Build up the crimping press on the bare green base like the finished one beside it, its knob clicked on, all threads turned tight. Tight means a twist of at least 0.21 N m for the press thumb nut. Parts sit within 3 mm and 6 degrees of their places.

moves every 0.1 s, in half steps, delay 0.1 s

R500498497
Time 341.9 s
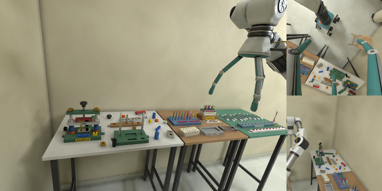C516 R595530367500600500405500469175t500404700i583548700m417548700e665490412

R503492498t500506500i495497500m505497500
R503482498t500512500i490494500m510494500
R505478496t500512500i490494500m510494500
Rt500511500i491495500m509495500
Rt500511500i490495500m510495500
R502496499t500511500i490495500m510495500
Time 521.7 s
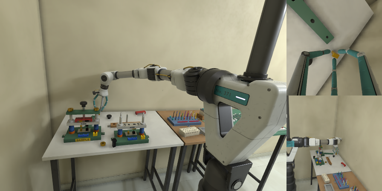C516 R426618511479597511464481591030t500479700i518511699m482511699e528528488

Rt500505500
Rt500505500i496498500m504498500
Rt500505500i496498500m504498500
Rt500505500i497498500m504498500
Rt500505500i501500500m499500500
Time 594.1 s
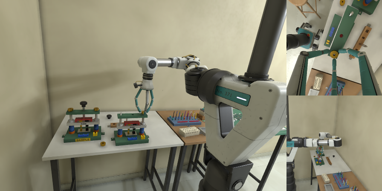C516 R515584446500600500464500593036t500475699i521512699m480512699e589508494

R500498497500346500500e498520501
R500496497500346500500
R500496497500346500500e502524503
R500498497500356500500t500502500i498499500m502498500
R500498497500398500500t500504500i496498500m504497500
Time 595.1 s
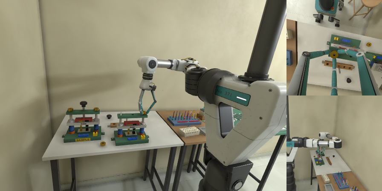C516 R514584446500600500401500515026t500481700i517510700m484511700e589512494

R500498497500646500500t500508497i488493495m511491495
R500498497501656502500t500514495i481489492m518487492e508484497
R502496496501662502500t500515495i480490493m517486493
R502496496500662500500i481490493
R502496496500664500500e506482495
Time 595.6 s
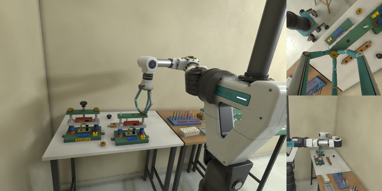C516 R515585446500600500463500593023t500482699i515509699m485510699e589508494

R500496497500662500500i482490493
R500496497501662502500
R500496497501662502500e506480495
R500496497501664502500
R500496497500664500500
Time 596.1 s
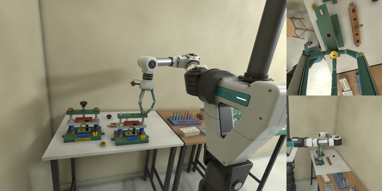C516 R515585446500600500567500574023t500482699i515509699m485510699e589504493

R500496497500664500500e506478495
R500496497500662500500
R500496497501662502500i483489493m517486492
R500496497501662502500e504474492
R500496497500664500500
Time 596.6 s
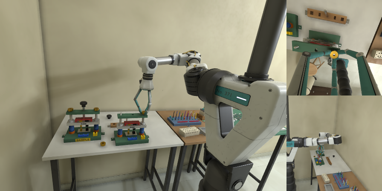C516 R515585446500600500596500473023t500482699i515509699m485509699e589498491

R499496498500664500500
R500496500500664500500e503470490
R502496499500662500500
R502496499500662500500m517485492e502470489
R502496499500662500500
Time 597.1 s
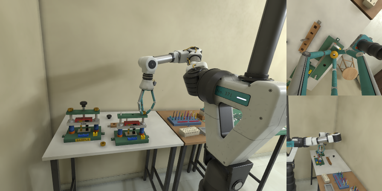C516 R515585445500600500518500402023t500482699i515509699m485509699e589492490

R502496499500664500500e499464486
R502494499500656500500
R502494499500622500500
R502494499500580500500
R502494499500542500500
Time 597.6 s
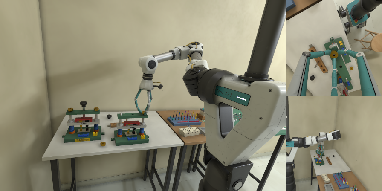C516 R514585446500600500431500427023t500482699i515509699m485509699e589485487

Ri484488493m516485492
hold
hold
hold
R503496498500496500500t500511497i487492496m512488495
R503496498500492500500t500504499i496497499m504496499
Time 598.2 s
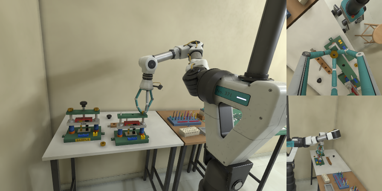C516 R514585446500600500426500433023t500482699i515509699m485509699e589484487

R503496498500476500500t500499500i501500500m499500500e504514505
R502496499500458500500t500499500i501500500m499501500
R502496499500420500500t500498500i502500500m499501500
R502498499502388499500t500498500i502500500m499501500e502532513
R500498497502364499500t500497500i502500500m498501500
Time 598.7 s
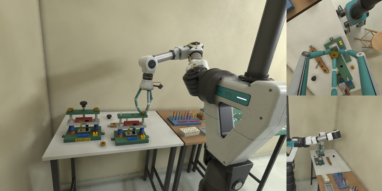C516 R515584446500600500447500415028t500480699i518511700m483510700e589488488

R500498497500352500500t500498500
R500498497500348500500m498501500e504538512
R500498497500346500500i501501500
R502498496500346500500t500499500i501501500m498501500
R502498496500346500500i501501500e505534511
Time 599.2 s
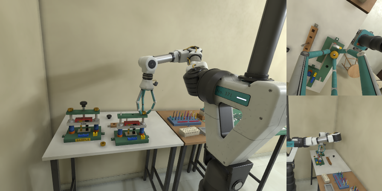C516 R515585446500600500544500410033t500477699i520511700m480512700e589494490

R500498497500346500500
R502498499500346500500i501500500
R502498499500346500500e503530508
R500498497500346500500
R500498497500346500500
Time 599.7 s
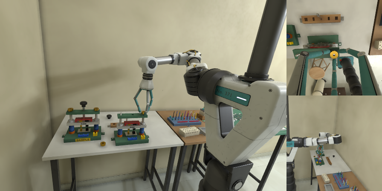C516 R515585446500600500600500494035t500476699i521512700m479512700e589500492

R500498497500346500500e502528506
R500498497500346500500
R500498497500346500500
R500498497500346500500e504522505
R500498497500348500500
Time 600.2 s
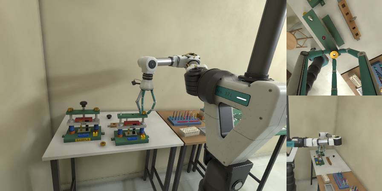C516 R515585446500600500555500584035t500476699i521512700m479512700e589505493

R500498497500348500500e506524505
R502498499500346500500
R502498499500346500500e504524502
R500498497500346500500
R500498497500346500500
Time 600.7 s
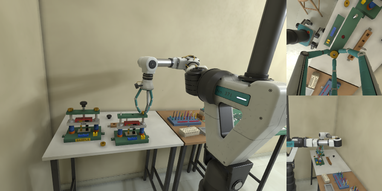C516 R515585446500600500455500589035t500476699i521512700m479512700e589509494

R500496497500346500500e501520502
R502496496500346500500
R500498497500354500500t500502501i497499500m503498500
R500498497502396499500t500504501i495497500m505497500
R500498497502448499500t500505500
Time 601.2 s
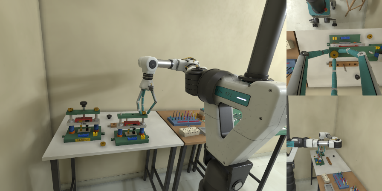C516 R515585446500600500400500507033t500477700i520511700m480512700e589512494

R500498497500504500500t500506500i495497500m505497500e502502499
R502498499500546500500t500506500i499500500m505497500e507502500
R502498499500590500500t500504499i495497498m505497498
R502498499500624500500t500508496i488493495m511492495
R500498497500646500500t500510496i483491494m513489494e505484496
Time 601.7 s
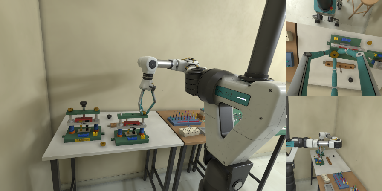C516 R515585446500600500403500523025t500482700i517510700m485511700e589511494

R500498497500656500500t500511496i484492495m512490495
R502496496501660502500i485493495e505486496
R500496497501662502500
R500496497500664500500
R500496497500664500500e508480497
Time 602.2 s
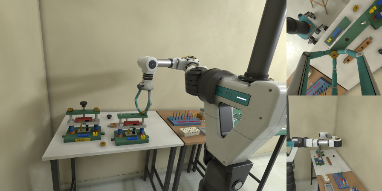C516 R515585446500600500473500596024t500482699i516509699m485510699e589507494

R500496497500664500500
R500496497501662502500e506482495
R500496497501662502500
R500496497501662502500m511490495e509480496
R502496499500664500500
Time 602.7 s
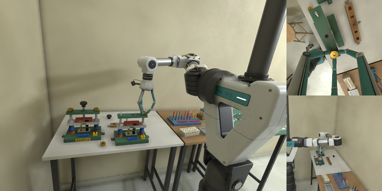C516 R515585446500600500575500567024t500482699i516509699m485510699e589503493

R500496497500664500500
R500496497500664500500e503474493
R500496497500662500500
R500496497501662502500e504476492
R502496499501662502500
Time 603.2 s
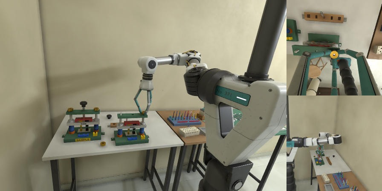C516 R515585446500600500593500462024t500482699i515510699m484509699e589498491

R500496497500664500500
R502496499500664500500e503468490
R502496499500664500500
R502496499500662500500
R500496497500662500500e501466487
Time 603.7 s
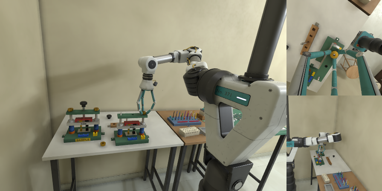C516 R515585446500600500507500400024t500482699i515510699m484510699e589491489

R500496497500656500500t500511496i485490494m515488494
R500496497500622500500t500511497i486490495m514489495
R502496499500580500500t500510497i487491495m512489495
R502494499500542500500t500511497i486491495m513489495
Rt500511497i487492495m512490495
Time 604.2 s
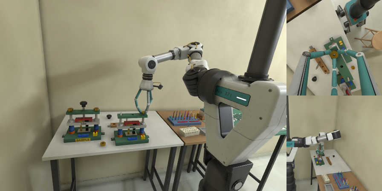C516 R514585446500600500429500429024t500482699i516509699m485509699e589485487

hold
Rt500512496i485491494m514488494
Rt500513496i483490493m516487493
Rt500512496i485491494m514488494
Rt500509497i488493495m511491495
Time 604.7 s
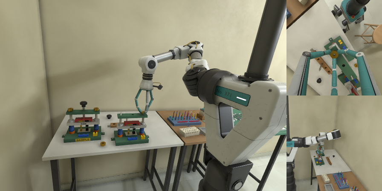C516 R514585446500600500426500433024t500482699i516509699m485509699e589485487

R503496498501496502500t500503499i496497499m504497499
R503496498501492502500t500499500i501500500m499500500
R503496498500478500500t500499500i501500500m499501500e504514505
R500496497500458500500t500498500i501501500m498501500
R500498497502422499500t500497500i502501500
R500498497502388499500t500496500i503501500m497501500
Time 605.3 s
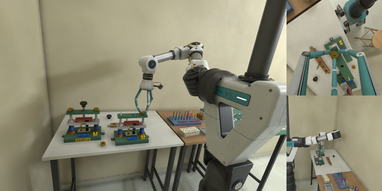C516 R515585446500600500441500419029t500479699i518511700m482511700e589487488

R500498497500364500500t500498500e501536512
R500498497500352500500t500499500
R500500497500348500500t500499500e505540514
R502498499500346500500m499500500
R500498497502346499500
